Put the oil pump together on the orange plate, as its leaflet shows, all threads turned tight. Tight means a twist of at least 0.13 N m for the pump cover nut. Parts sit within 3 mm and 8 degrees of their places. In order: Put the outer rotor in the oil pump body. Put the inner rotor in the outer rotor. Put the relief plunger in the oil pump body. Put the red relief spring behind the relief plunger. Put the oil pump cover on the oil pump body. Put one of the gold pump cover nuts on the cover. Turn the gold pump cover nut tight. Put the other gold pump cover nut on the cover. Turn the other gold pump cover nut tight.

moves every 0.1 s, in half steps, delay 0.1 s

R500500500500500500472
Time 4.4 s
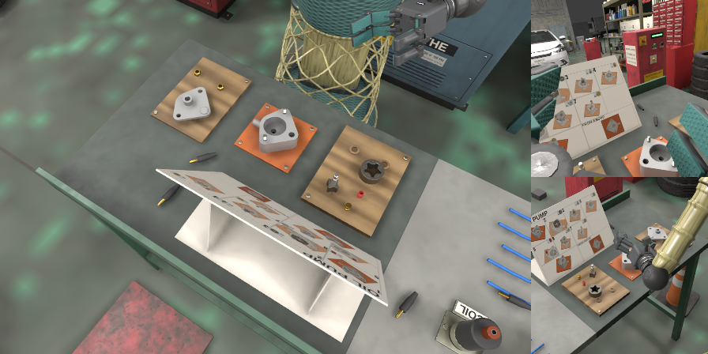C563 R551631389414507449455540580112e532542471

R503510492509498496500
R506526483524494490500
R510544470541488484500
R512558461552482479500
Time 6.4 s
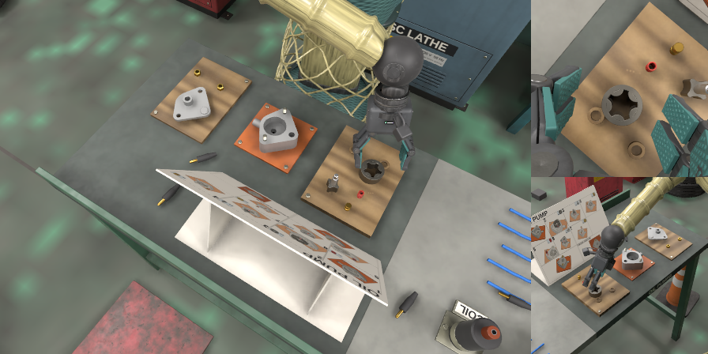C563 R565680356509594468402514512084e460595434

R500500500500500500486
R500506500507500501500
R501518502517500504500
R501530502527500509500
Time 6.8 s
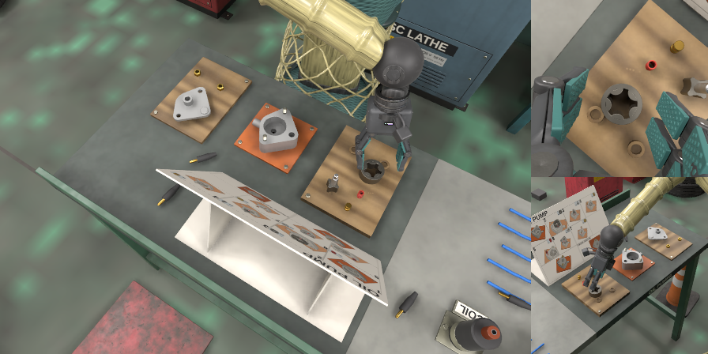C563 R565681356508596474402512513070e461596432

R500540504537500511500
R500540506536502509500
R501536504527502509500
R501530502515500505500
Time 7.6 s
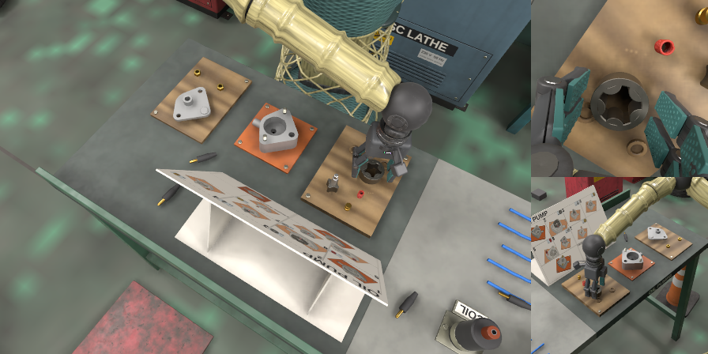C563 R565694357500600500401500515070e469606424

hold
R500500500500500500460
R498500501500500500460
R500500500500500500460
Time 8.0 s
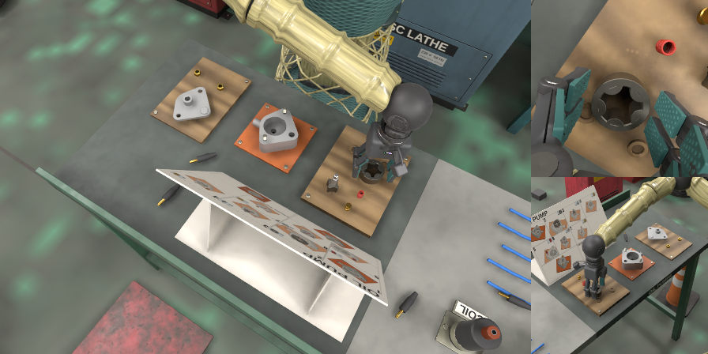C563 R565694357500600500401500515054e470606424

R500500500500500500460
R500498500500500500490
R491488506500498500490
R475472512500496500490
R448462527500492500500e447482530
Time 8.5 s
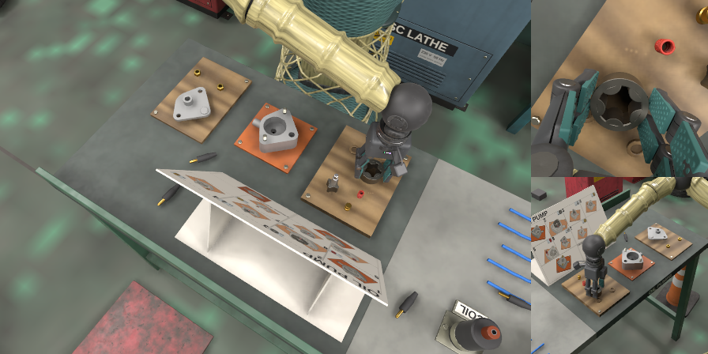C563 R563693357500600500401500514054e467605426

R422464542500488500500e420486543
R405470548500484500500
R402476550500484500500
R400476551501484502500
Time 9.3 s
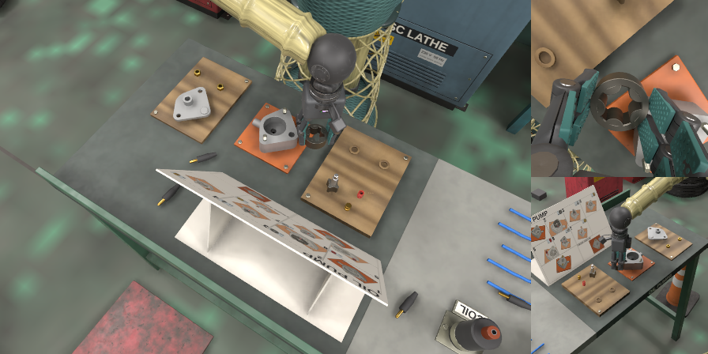C563 R525681377500600499400500492054e430600452

R413482545500486500500e427512570
R432492536501488502500e446512554
R455504522501492502500
R478508511503494501500
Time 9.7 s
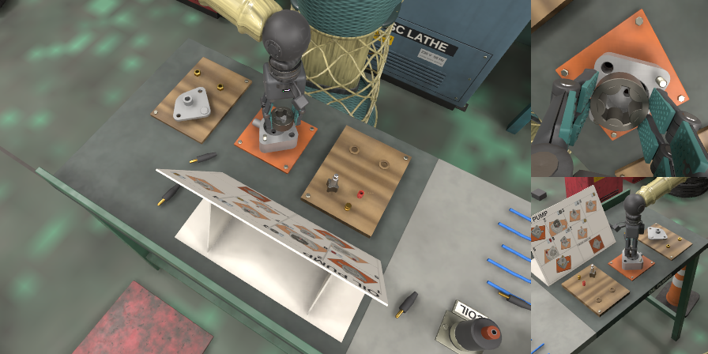C563 R508679385501600499402501483054e418603464

R493504505
R499498503500500500500
hold
hold
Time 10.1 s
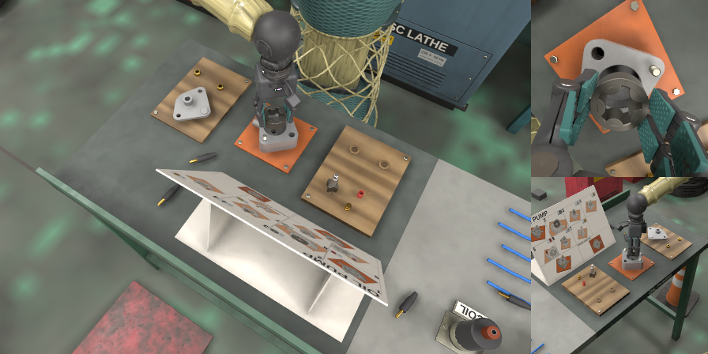C563 R506680386501600500402501481054e417604465

hold
R504512499498498501500
R506522498494498502500
R504524499
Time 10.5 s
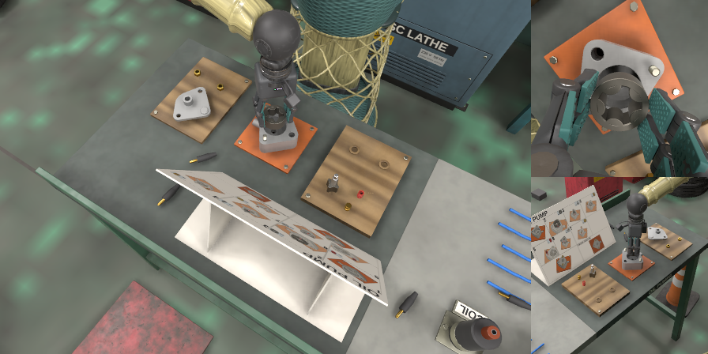C563 R507682386500600499402500480054e417604464

R502516499
R500510500498508501500
R500504500498516501500
R501500502500520500500
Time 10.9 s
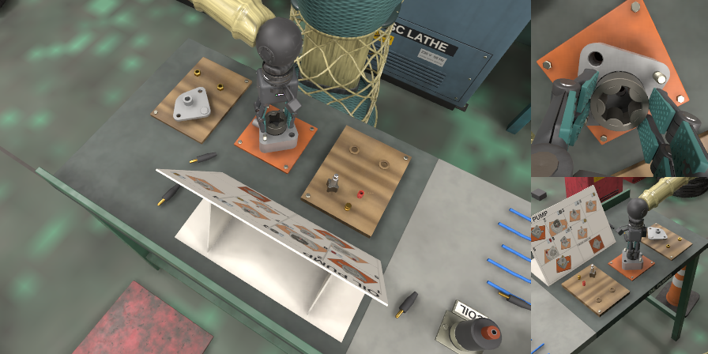C563 R507686386499600497401499484054e417605463

R503498501500520500500
R502500499500520500500
R502500499500522500500
R500500500500522500500
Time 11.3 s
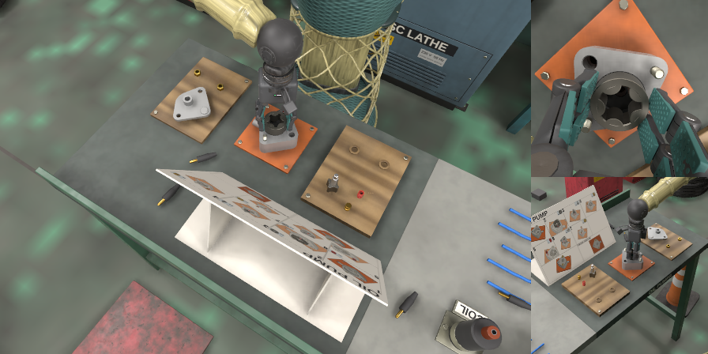C563 R507686386499600497400499499054e418603463

R500500500500520500500
R502502499500520500500
R502504499500518500500
R500504500500516500500
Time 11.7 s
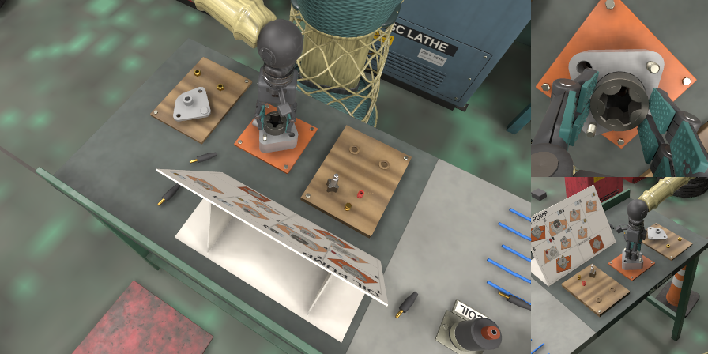C563 R507687386499600498401499515054e419602463

R500504500500512500500
R502504499500510500500
R502504499500508500500
hold
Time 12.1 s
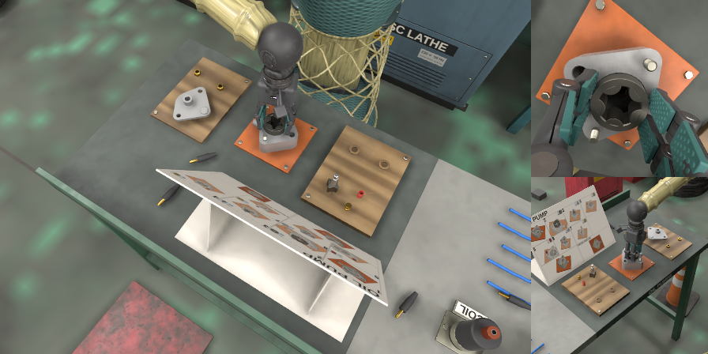C563 R507688386499600498403499524054e419602463

hold
hold
R500500500500500500510
hold
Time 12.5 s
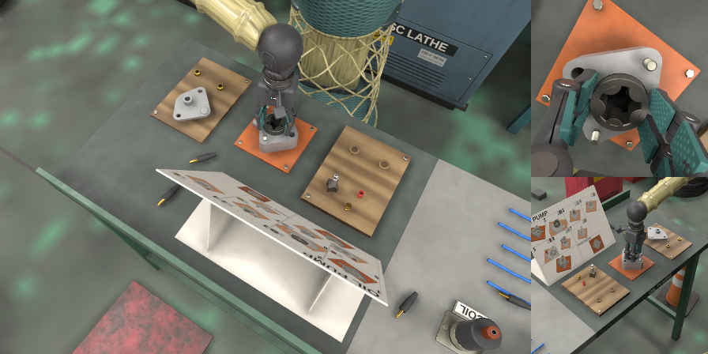C563 R507688386499600498403499525060e419602463

hold
hold
R502488499498500501485
R506470498e500494504
R516460485491492499500e503492501
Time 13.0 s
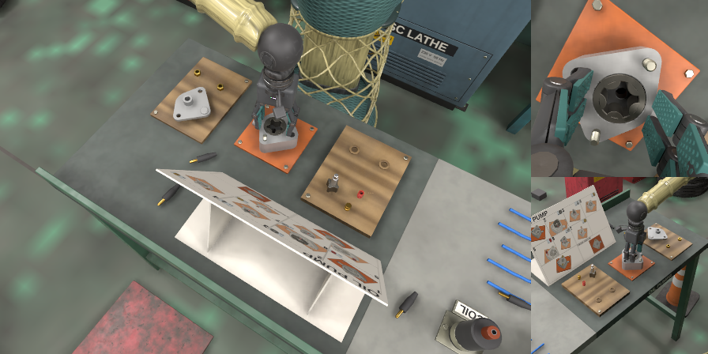C563 R507687386498600497403499525053e419601463

R530464467480482499500
R541474451474474500500
R551482443472470500500
R555486437471468503500
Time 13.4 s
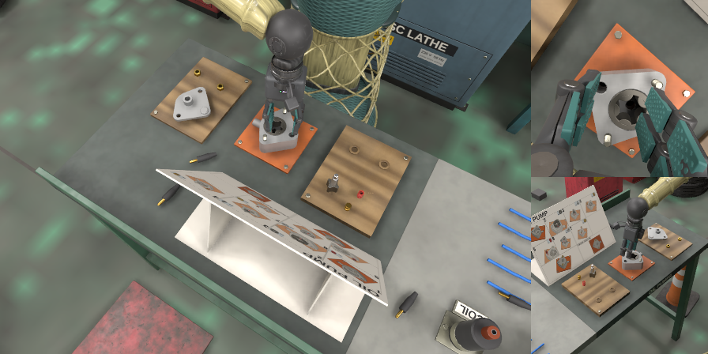C563 R514680378500599483401502510049e422599460

R558488434472466505500
R563488430477466507500
R566488427484464509500
R567488426491464510500e556508446
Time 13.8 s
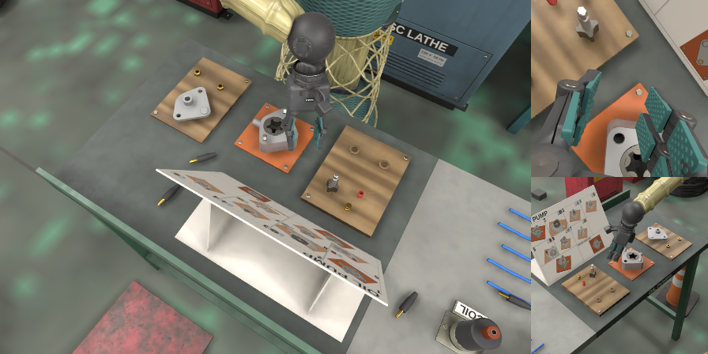C563 R526677364503594467401498486049e432598451

R566488427496464510500
R555488437499468509500
R542490453500476506500
R528494472500486504500
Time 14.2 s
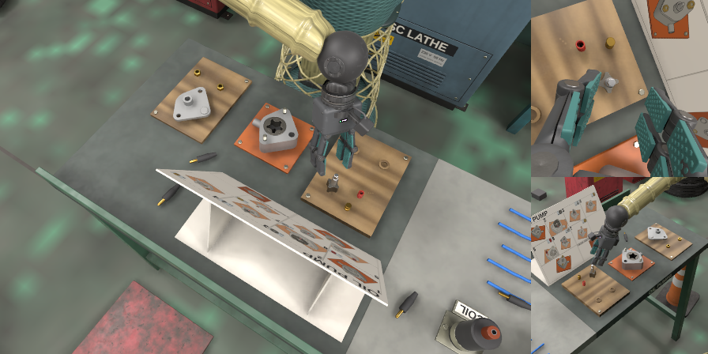C563 R539675349505594466408491462049e443600441

hold
R504500499500498500500
R498500501
hold
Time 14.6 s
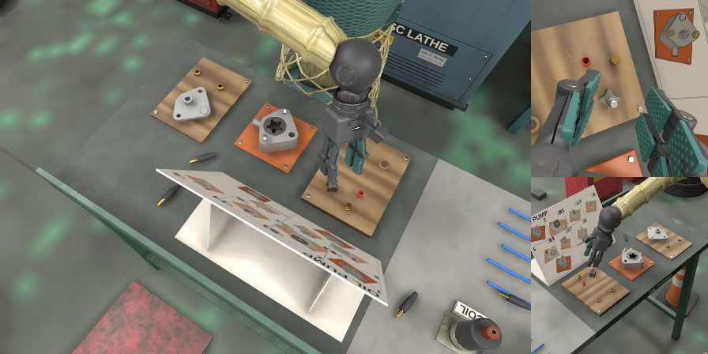C563 R541674347505594467410490458049e445601440

R500500500
R500502500507500501479
R500508500519500503500
R500516500532500505500
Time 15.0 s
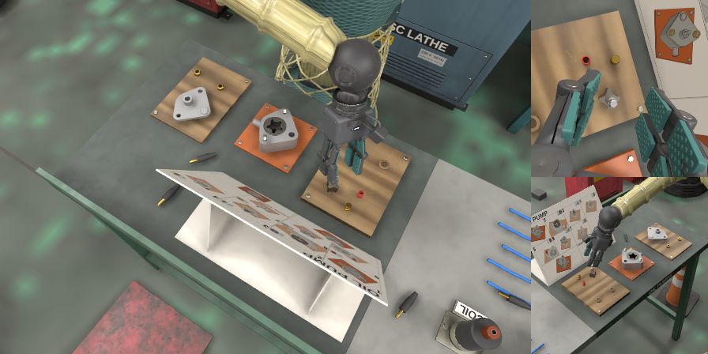C563 R541675347504595470410491458035e447601438

R500520500541500505500
R501520502536500505500
R501524502525500503500
R501530502513500501500
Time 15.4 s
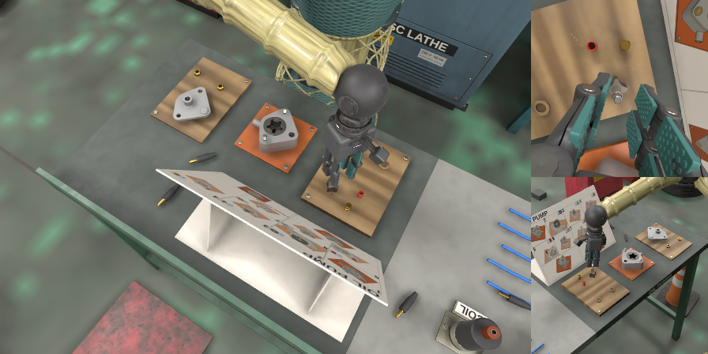C563 R541679347501600495410499456028e454606431

R500532500
R500534500
R500532500
R500524500
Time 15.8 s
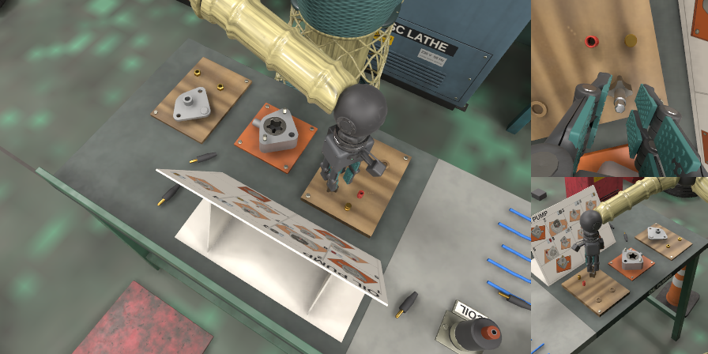C563 R541686347501600499410500456028e455610430

R500512500
hold
hold
R500498500500500500472
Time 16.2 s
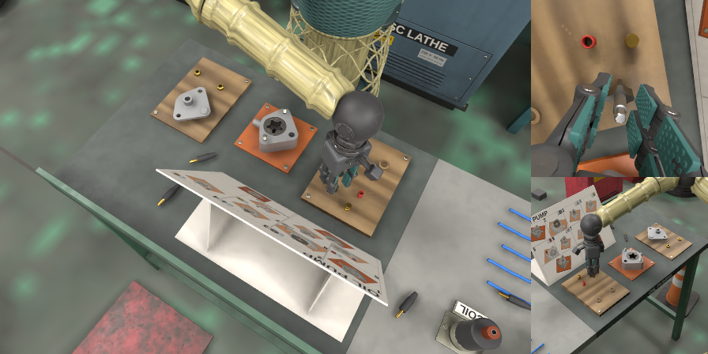C563 R541688347501600499410500456028e454610429

hold
hold
hold
R501496502
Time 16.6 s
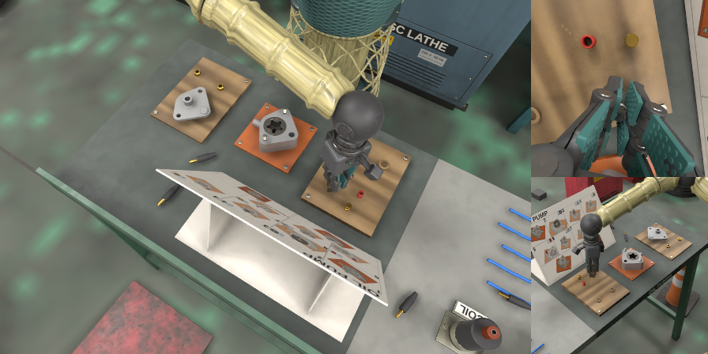C563 R541688347501600499410500456007e454610429

R496478506500502500500
R489460515500504500500
R468452539500514500500
R445458563503522501500
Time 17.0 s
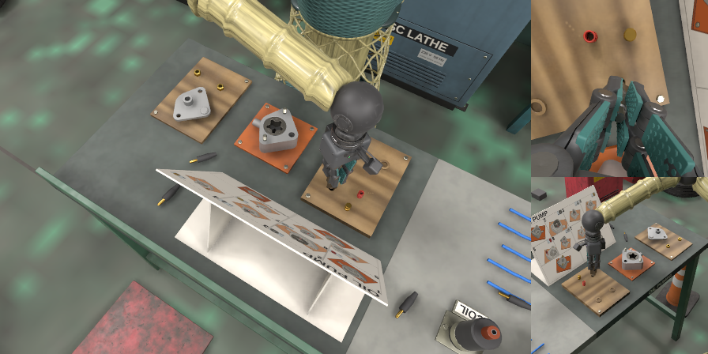C563 R538682351501600499408500461007e451606433

R435464573502526499500
R433470576502528499500e425478565
R433472576503528501500
R433472576503528501500
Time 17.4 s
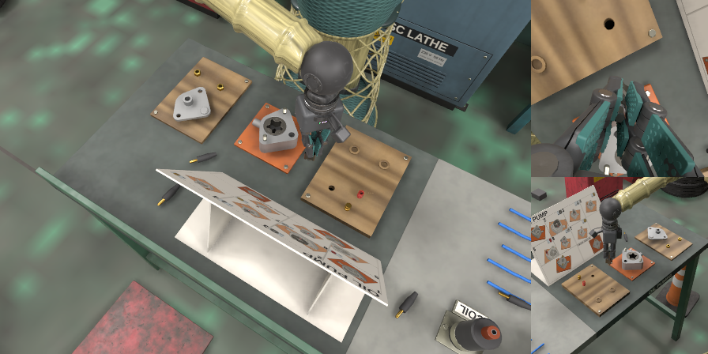C563 R524675367501600499402500479007e435600447

R434472578502528499500
R434474578502528499500
R444484565502524499500
R457494549503518501500
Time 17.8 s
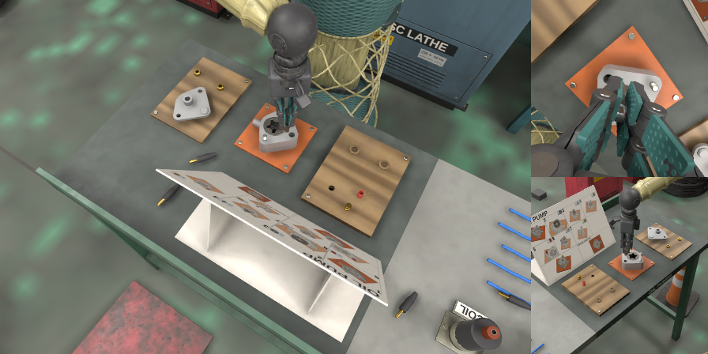C563 R510671382501600499400501499007e422596463

R475514529501514502500
R488528513500512500500
R497522503
R500506500
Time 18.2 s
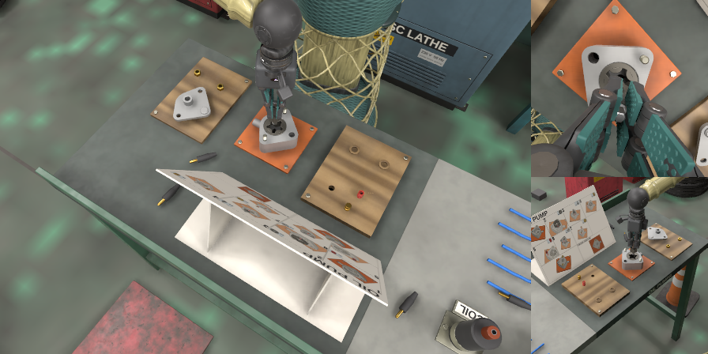C563 R506675386501600499400501507007e418597467

hold
hold
hold
hold
R500512500
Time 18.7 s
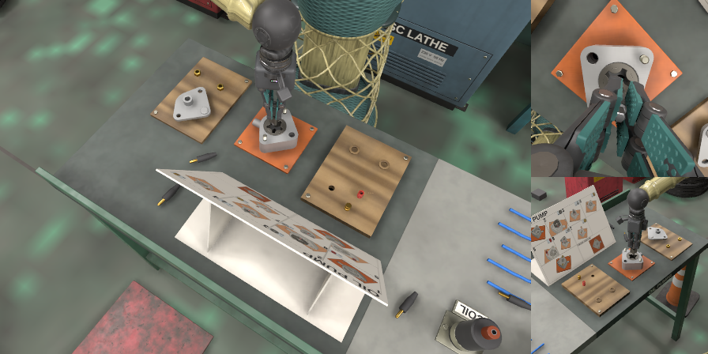C563 R506675386501600499400501507007e418597467

R502524499501500502500
R501526497
R502518499
R501510502
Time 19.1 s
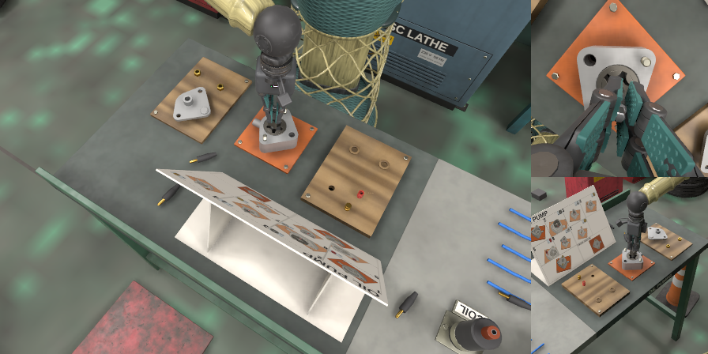C563 R506679386500600500400500507007e419599465

R501506502
R500504500e495512498
R500504500e497510497
R500508500
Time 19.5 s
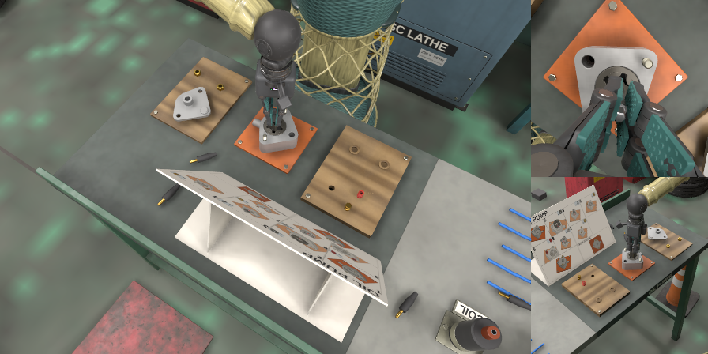C563 R507681386500600500400500507007e418600465

R500508500
R502508499
R500506500
R501506502
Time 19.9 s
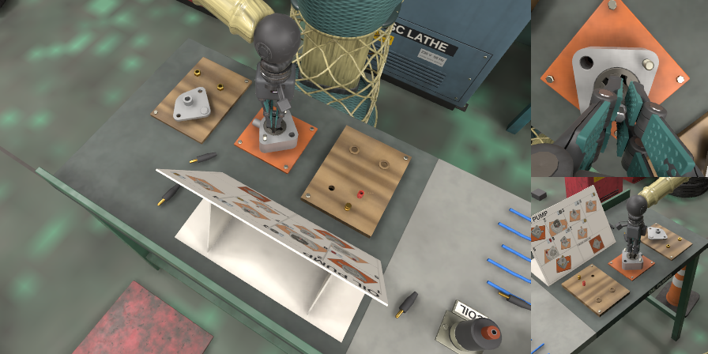C563 R506683386500600500400500507007e418601464

R501506502
R502508499
R502510499
R502514499
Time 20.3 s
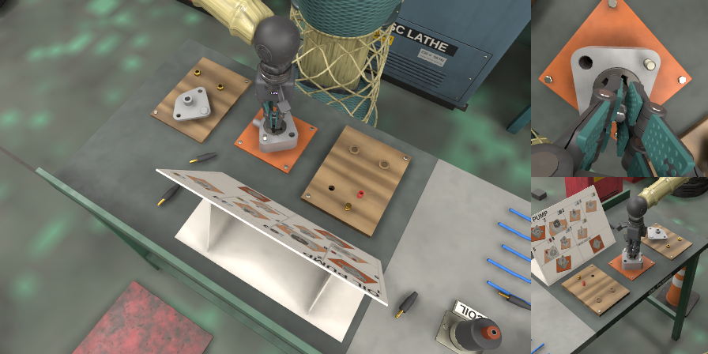C563 R506684386500600500400500507007e418602464

R502510499
R502506499
R500504500500500500521
hold
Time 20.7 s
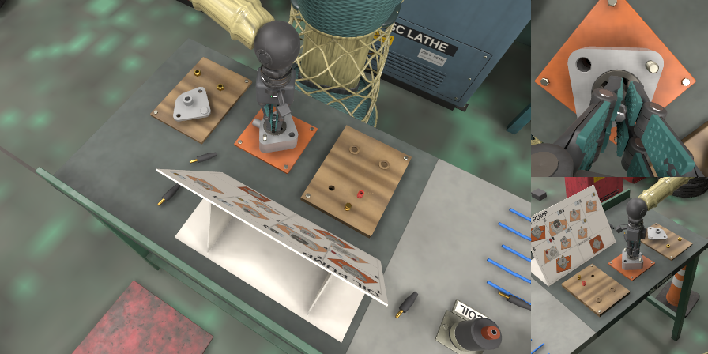C563 R507686386500600500400500507007e418602463

hold
hold
hold
hold
R502478499
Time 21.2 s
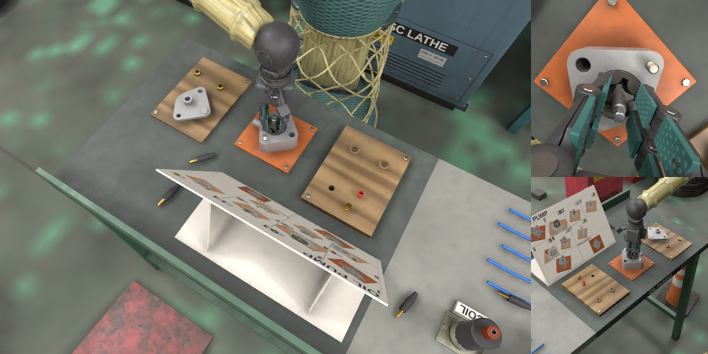C563 R506686386500600500400500507028e418602464

R503454497497500499516
R514436486488498498500
R525434471478494498500
R545462445471490498500
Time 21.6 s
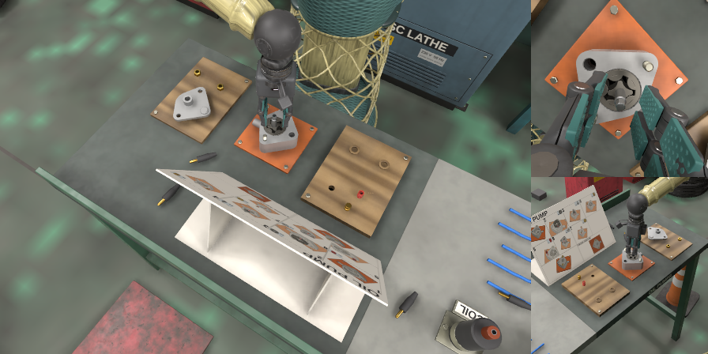C563 R508676384501600494400501506044e419597466

R561494426469490497500e532500461
R567516415471490498500e539510448
R567520415474490500500
R569522419478490500500
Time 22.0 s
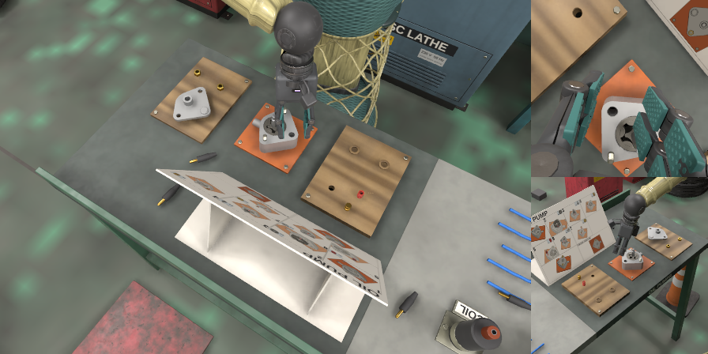C563 R520675368503596474400503498044e428598456

R569522419481488501500
R568524417487488501500
R566524418492490501500
R565524420496490501500
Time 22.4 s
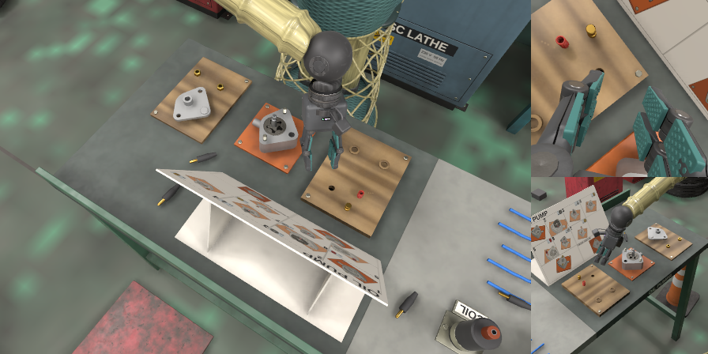C563 R535680351505593464401502490044e441600442

R565522425498490501500
R552518441498492501500
R537514457499494503500
R519506477
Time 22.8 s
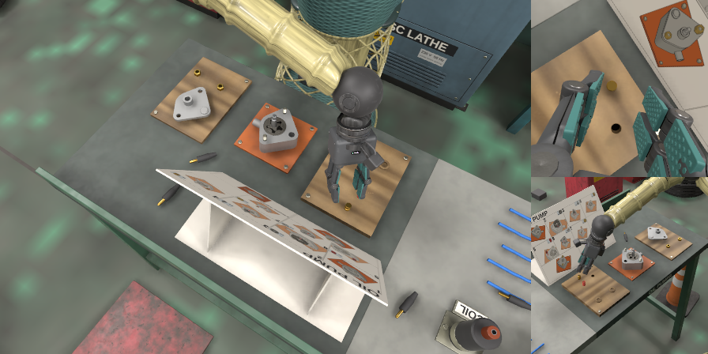C563 R547684337507593464401500483044e454605432

hold
hold
R498500501
R499504498500500500484
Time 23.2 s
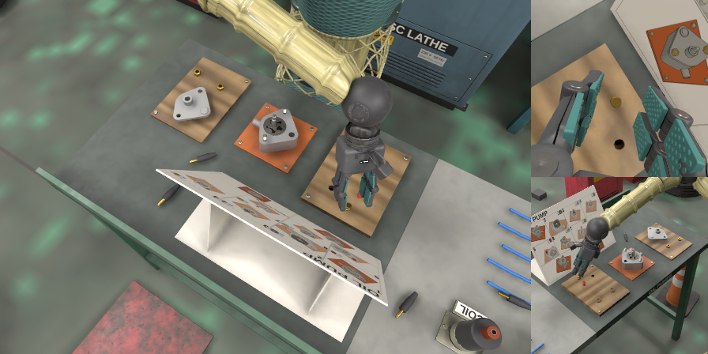C563 R548684335506593464402500482044e455605431

R503518490
R504534483
R502538484
R503534490e500526489
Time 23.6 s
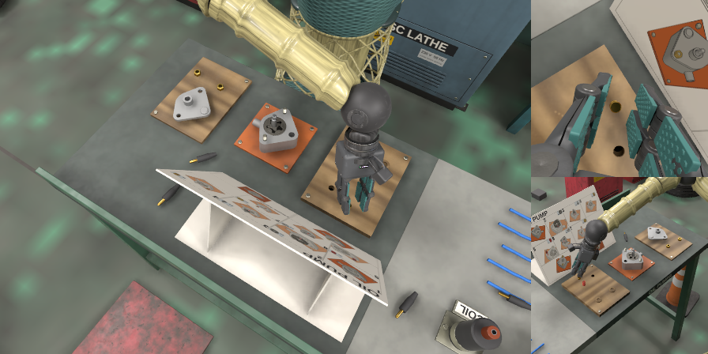C563 R549689332506593464402500482028e457608429

R501518497499500498500e498516494
Re497506499
hold
R503500501
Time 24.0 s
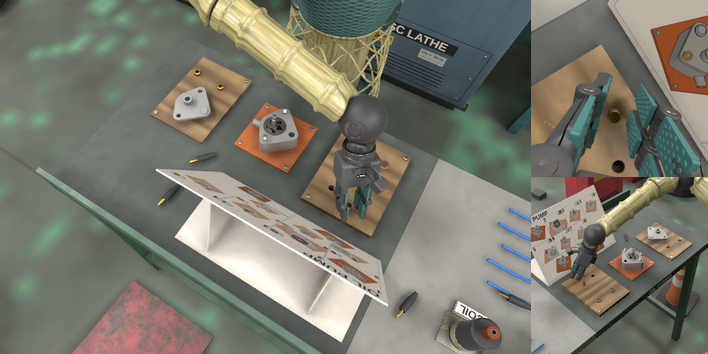C563 R549692332507593464402501483028e456611428

hold
hold
R500500500500500500472
hold
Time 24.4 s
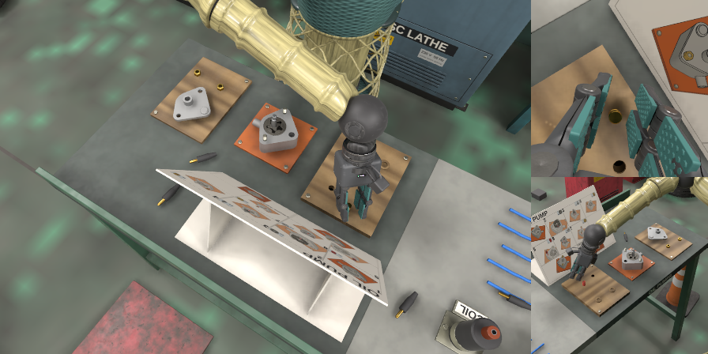C563 R549693332507593464402501482028e456611428

hold
hold
R495490509
R485474523
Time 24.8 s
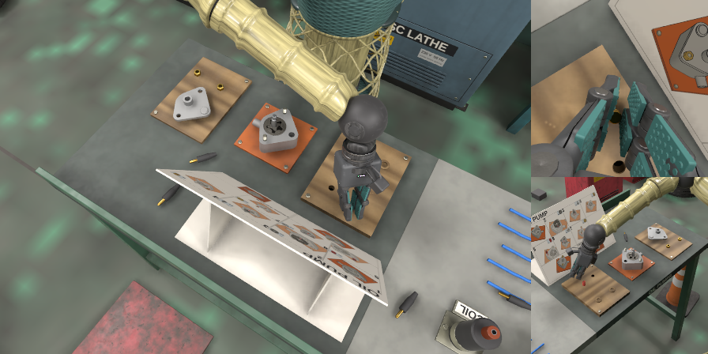C563 R549693332507593464402501482012e456610429

R470462544
R452464569500498500500
R442474586500496500500
R437478592
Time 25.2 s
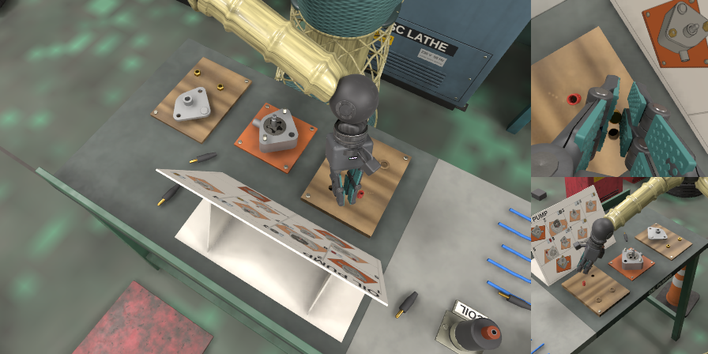C563 R541686343507593463402500482012e443604439

R437478592503498501500
R437478592503496501500
R439478589
R441480584502498499500e431496575
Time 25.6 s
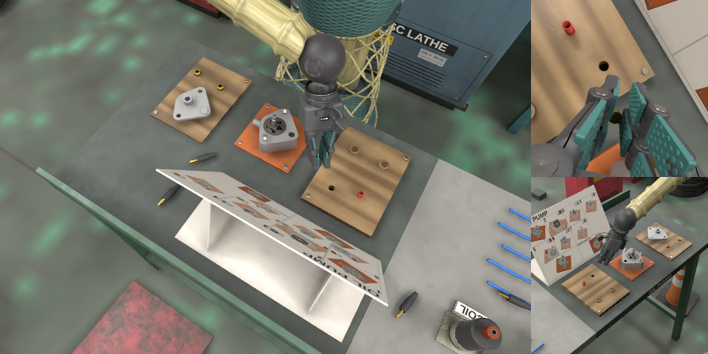C563 R528681362508593463402500479012e427600455

R451484571503498501500e442504564
R463494553503498501500e458506547
R480500530
R492502512
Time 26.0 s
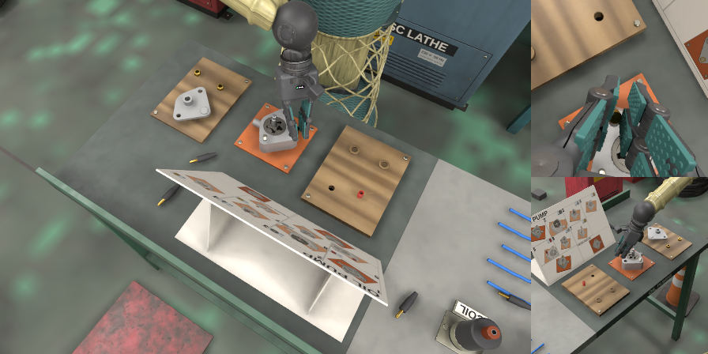C563 R518679376509593464402501478012e417601466

hold
hold
hold
R502512499
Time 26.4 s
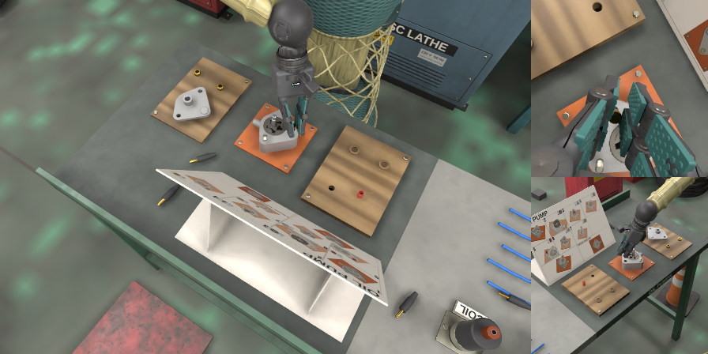C563 R518679377509593464402501478012e417601466

R500524500
R500526500
R501518502
R501510502500508500500
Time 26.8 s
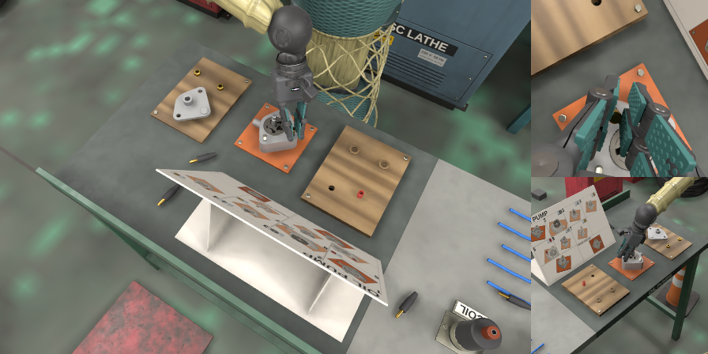C563 R518683377509593464402501478012e417602465

R500506500500514500500
R500504500500518500500
R498504501500518500500
R498502501500518500500
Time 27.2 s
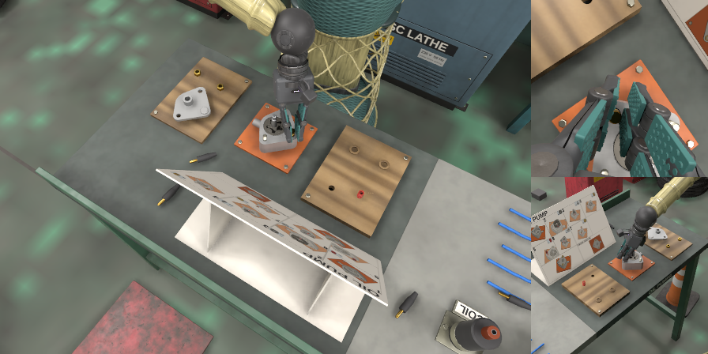C563 R517685377504593463401501490012e419601464

R500502500500516500500
R500504500500512500500
R500504500500510500500
R500504500
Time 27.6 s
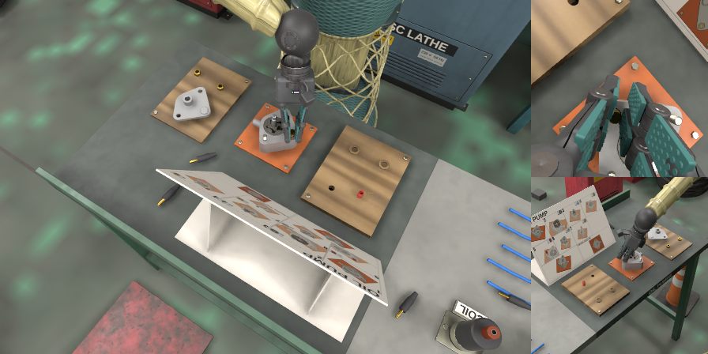C563 R517686377501593463400501500012e420600463

R500504500500504500500
hold
hold
hold
R502500499500500500510
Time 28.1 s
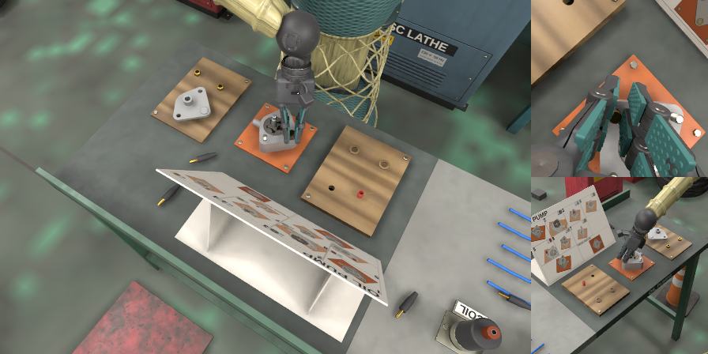C563 R517686377500593463400501502012e421600462

R502500499500502500509
hold
hold
R504488499500498500522
